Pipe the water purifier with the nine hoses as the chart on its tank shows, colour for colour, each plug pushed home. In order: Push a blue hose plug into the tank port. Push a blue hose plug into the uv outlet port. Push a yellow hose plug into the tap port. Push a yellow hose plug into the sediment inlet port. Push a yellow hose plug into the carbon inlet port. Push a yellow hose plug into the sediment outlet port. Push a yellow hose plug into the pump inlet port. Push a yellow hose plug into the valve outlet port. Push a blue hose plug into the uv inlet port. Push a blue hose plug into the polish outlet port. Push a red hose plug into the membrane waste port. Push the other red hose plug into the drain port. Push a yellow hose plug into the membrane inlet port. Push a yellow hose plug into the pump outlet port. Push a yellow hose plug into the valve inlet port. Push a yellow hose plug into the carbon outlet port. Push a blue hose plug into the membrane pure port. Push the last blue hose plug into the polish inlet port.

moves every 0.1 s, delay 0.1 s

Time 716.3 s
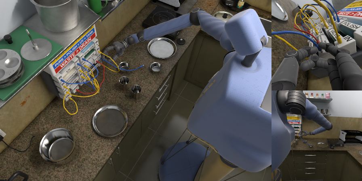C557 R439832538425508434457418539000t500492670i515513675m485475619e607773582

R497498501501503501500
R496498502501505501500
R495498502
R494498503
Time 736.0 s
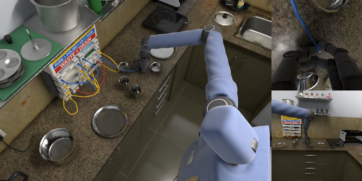C557 R511872553495596529483470594000t500490668i515512677m485475619e608738498

R505461490497492502500
R508455484495487503500
R512454478492483505500
R513456475491480507500
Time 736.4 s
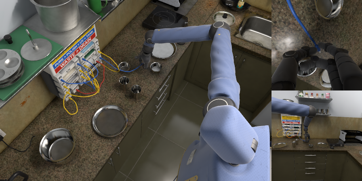C557 R513855547486597521469475592000t500490668i515512678m485475619e621728497

R509459475491477508500
R500462477492476509500
R490464481493475511500
R482465484493475512500
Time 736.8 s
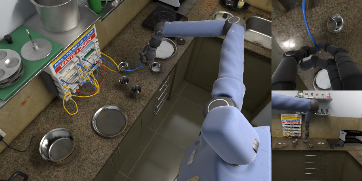C557 R513839537470595504442478579000t500490668i515512678m485475619e633719493

R476467487494476513500
R471468488495476515500
R469470489496477516500
R466470491498478516500
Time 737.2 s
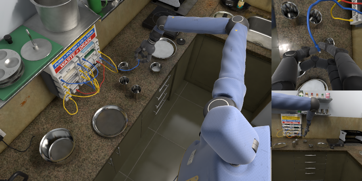C557 R502826533454587485424470557000t500491667i515513678m485475619e634718493

R463471492499479517500
R462473493499481518500
R460473494500482519500
R459473495501483519500
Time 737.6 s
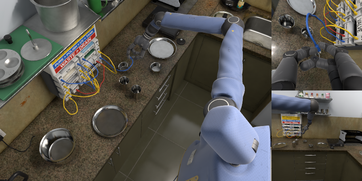C557 R485815530440574469420450535000t500491667i515513678m485475619e628722495

R458473496502483519500
R457475496502484520500
R456475498502486520500e467515507
R456477500502488519500
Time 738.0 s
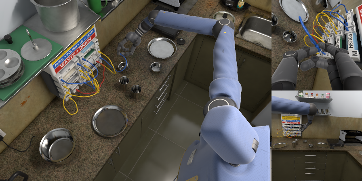C557 R467805529431558456431430515000t500491667i515513678m485475619e617728497

R455477503503490519500
R457483504503492516500
R466487507502495511500
R472491507501497507500
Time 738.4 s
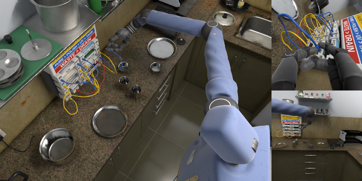C557 R449797531426544449447415505000t500491667i515513678m485475619e602733499

R480493506501499504500
R487496504
R494497502
R498498500
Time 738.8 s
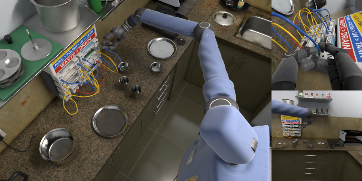C557 R443796534425542448450414503000t500491667i515513678m485475619e594735500

hold
R501498498500500501500
hold
hold
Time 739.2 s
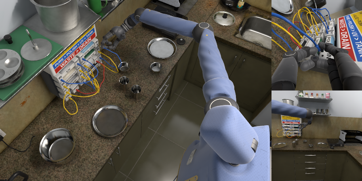C557 R443796534425541448450413503000t500491667i515513678m485475619e594735500

R498498500500501500500
R495497502
R492497504
R491497505500501500500
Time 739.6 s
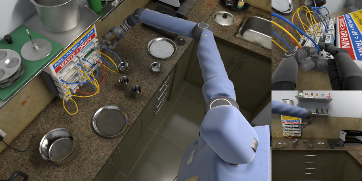C557 R441796535425541449450413504000t500491667i515513678m485475619e591736500

R493498503
R496499500
R498499498
R498499498
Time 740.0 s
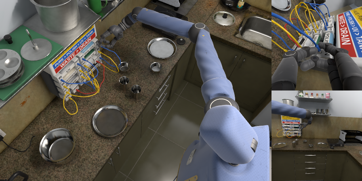C557 R438796537424541449450413504000t500491667i515513678m485475619e588736500

R498498498
R498498499
hold
hold
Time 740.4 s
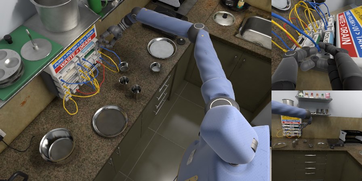C557 R437796537424541449450413504000t500491667i515513678m485475619e587737500

hold
R500498499
R498498500
R496498501
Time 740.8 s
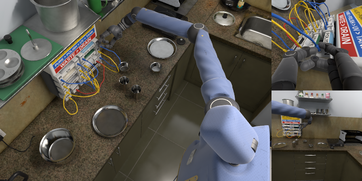C557 R437796537424541449450413504000t500491667i515513678m485475619e586737500

R495498501
R494498501t500500502
R495498501t500501500
R496498501t500503498
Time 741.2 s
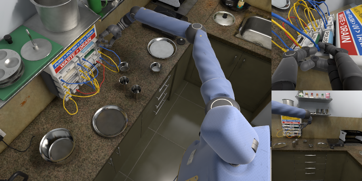C557 R435796538424541449450413504000t500489668i515511677m485475619e584737499

Rt500508495
Rt500511493
Rt500514492
hold
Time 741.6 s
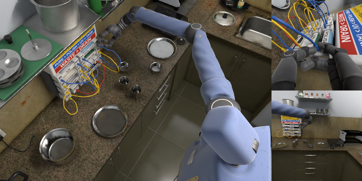C557 R435796538424541449450413504000t500489666i515511677m485475619e583737499

Rt500493501i500509500
Rt500486504i500510498
Rt500482503i500510498
Rt500491502i500513500
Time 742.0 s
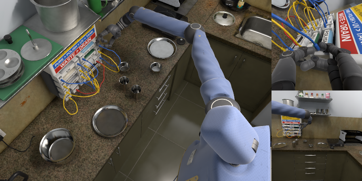C557 R434796539424541449450413504000t500477669i515516674m485475619e582737499

Rt500502501i500519503
Rt500508500i500524505
Rt500507500
Rt500504500i500513504
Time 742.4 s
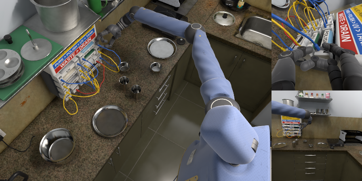C557 R435796539424541449451413504000t500481669i515528677m485475619e583737499

Ri500507504
Ri500501504
Ri500497503
Ri500495502
Ri500494499
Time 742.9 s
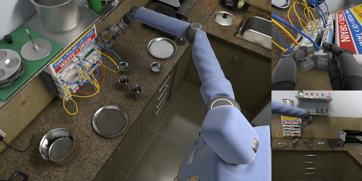C557 R435795539424540449451413504000t500482669i515525680m485475619e583737499

R500500498i500496497
R503501496501504501500i500502496e514503500
R506501495502508503500i500508497e533504500
R511499494503511506500i500511498e545503500
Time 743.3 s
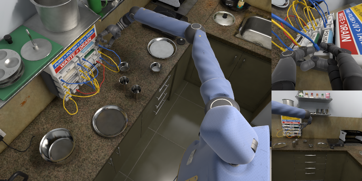C557 R435797539422540452452412505000t500482669i515521676m485475619e590737500

R512497492503513508500i500504501e548498498
R512497490503514510500i500499502e546494496
R511497489502514511500e537494496
R510498491502512510500i500497501
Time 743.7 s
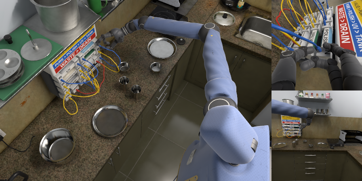C557 R438796536411533469463407508000t500482669i515527677m485475619e609734498

R507499494501509508500
hold
R501499497
hold
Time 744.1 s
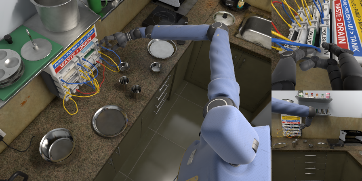C557 R440796535406526478472405510000t500482669i515525678m485475619e614733498

hold
hold
hold
R502497498
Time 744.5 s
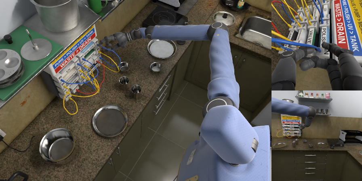C557 R440796535406525478472405510000t500482669i515525678m485475619e614733498

hold
hold
hold
Rt500515498i500481495
Ri500479493
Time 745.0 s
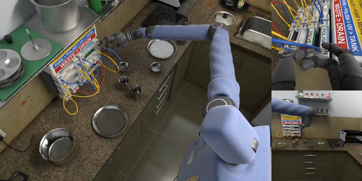C557 R441796535406525478472405510000t500483669i515524678m485475619e615733498

Rt500512499i500480493
Ri500486494
Ri500487495
hold
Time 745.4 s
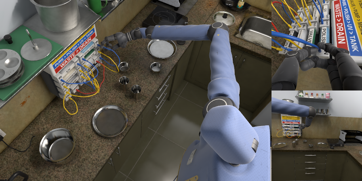C557 R441796535406525478472405510000t500492670i515510675m485475619e615733498

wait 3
R494498502
R489498506
R486498507
R485498506t500508495
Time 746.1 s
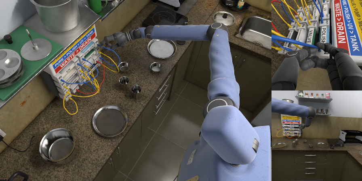C557 R439796536406525478472405510000t500492670i515506672m485475619e612734498

R485499507t500512493i500489495
R487499506t500515491i500486493
R487499507t500520489i500483493
R489499506t500524487i500484494
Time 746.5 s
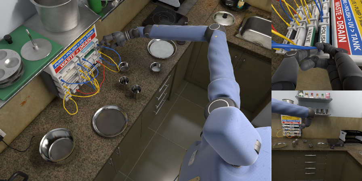C557 R438796537406525477472405510000t500491669i515503670m485475619e610736498

R496498502t500526485i500485495
R502498498t500526485i500485495
R504497496t500526485
R505495495
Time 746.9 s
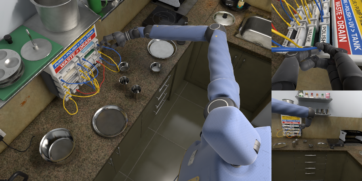C557 R438797536406525478472405510000t500497668i515505672m485475619e612734498

Rt500501498i500493496
Rt500501496
Rt500500499
hold
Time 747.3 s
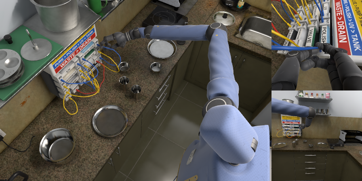C557 R439796536406526478472405510000t500495668i515503672m485475619e613734498

R503496498i500495497
Rt500495501i500513506
Ri500519505
Ri500518505
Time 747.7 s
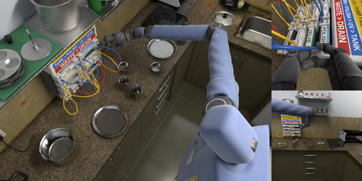C557 R439796536406526478472405510000t500493669i515506674m485475619e613734498

Ri500517503
Ri500511501
hold
hold
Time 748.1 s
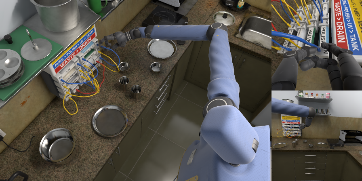C557 R440795536406525478472405510000t500489670i515526678m485475619e613734498

hold
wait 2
R505498500
R510496502
R519491504
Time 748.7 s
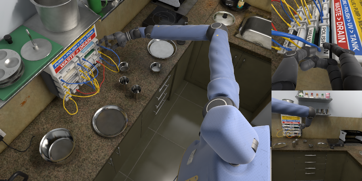C557 R440796536406525478472405510000t500490669i515528678m485475619e615733498

R527487504
R539488506
R547492506
R552494507
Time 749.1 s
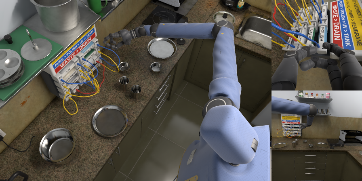C557 R453792539406525479472405510000t500490669i515528678m485475619e625725496

R553493506
R552493497e528480492
R549495487
R543495481
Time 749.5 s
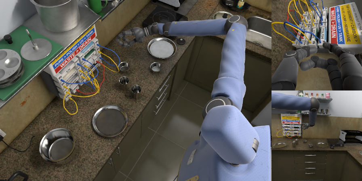C557 R475790540406526479472405510000t500490669i515528678m485475619e639714491

R536497480
R528498482
R522499486
R515498490
